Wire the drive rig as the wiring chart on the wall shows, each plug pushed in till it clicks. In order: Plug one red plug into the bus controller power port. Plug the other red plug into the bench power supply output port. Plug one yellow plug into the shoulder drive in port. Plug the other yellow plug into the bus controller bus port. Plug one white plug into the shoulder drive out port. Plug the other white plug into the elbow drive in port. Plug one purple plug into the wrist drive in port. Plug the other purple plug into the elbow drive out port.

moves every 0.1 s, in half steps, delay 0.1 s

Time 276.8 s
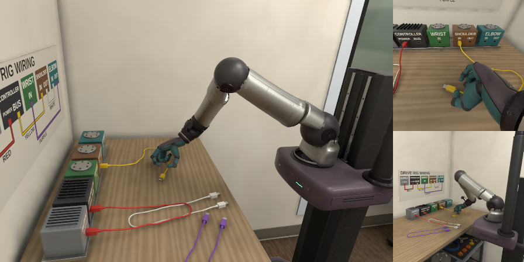C522 R475632475490584446402500518014t517526607i517568608m506544574r490540566l479539560e526531438

R499532482
R499524486
R500514492
hold
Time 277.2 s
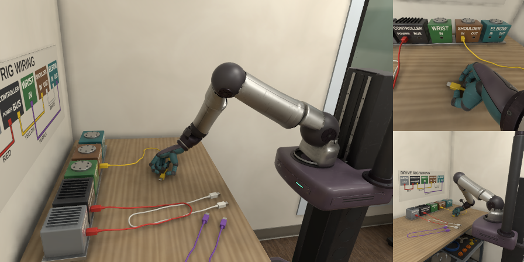C522 R475638471490584446402500518014t517526607i517568608m506544574r490540566l479539560e524535437

hold
hold
Rt501505500i501495500
hold
Ri500495500
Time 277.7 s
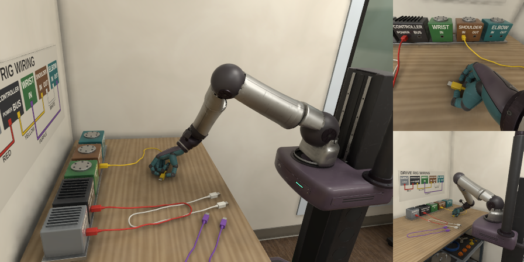C522 R475639471490584446402500518013t517527607i517567608m506544574r490540566l479539560e524535437

Ri500495500
Ri501495500
Rt500502500i501495500
Rt500502498i501496498
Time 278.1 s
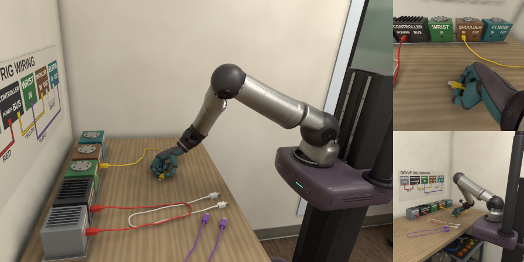C522 R475639471490584446402500518006t518531607i518561608m506544574r490540566l479539560e524535437

Rt501512493i502489493m500500497r500500497l500500498
Rt502520488i504482487
Rt502522487i504480485m500500497r500500497l501500497
Rt503524486i505478485m500500497r500500497
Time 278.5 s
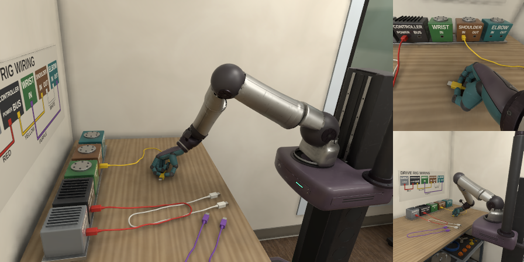C522 R475639471490584446402500518004t518532606i519559608m506544572r490540564l478539558e524535437

Rm500500497r500500497l501501498
Ri505477484m500500497r500500497l501501498
Rt502524484m500500497r500500497l500500498
Rm500500497l500500498
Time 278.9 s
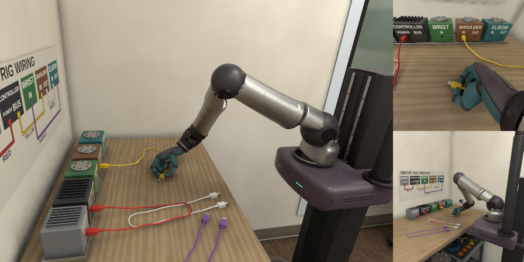C522 R475639471490584446402500518004t518533607i518559608m507544569r490540561l479540555e524535437

Rm500500497r500501497l500500498
hold
Rm500500498l501498501
Ri505477483
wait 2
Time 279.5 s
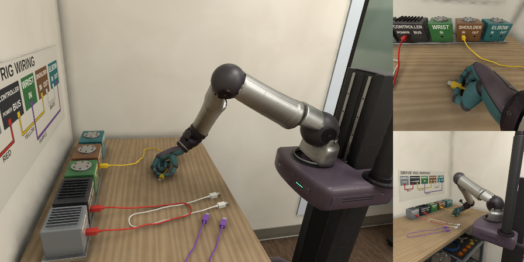C522 R475639471490584446402500518003t518533607i518559609m507544564r491541557l479538554e524535437

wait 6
R502488500
R502474500e506490492
R502452500
R500438496498502500500
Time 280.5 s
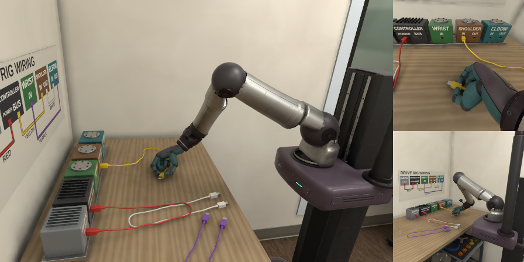C522 R475637471490584446402500518003t518533607i518559609m507544564r491541557l479538554e525534437

R489430479498516502500
R478434457500530500500
R462448430500548500500
R453466412500560500500e570454386
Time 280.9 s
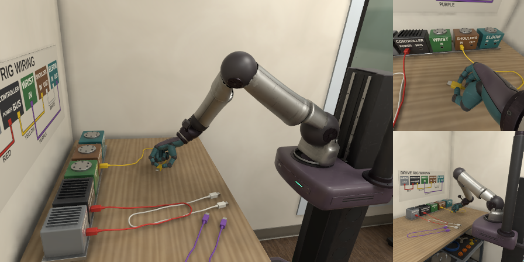C522 R472626467485583447404500528003t518533607i518559609m507544564r491541557l479538554e530526432

R449482403500570500500
R448492399500574500500
R448496397500574500500
R448500395500574500500e568520380
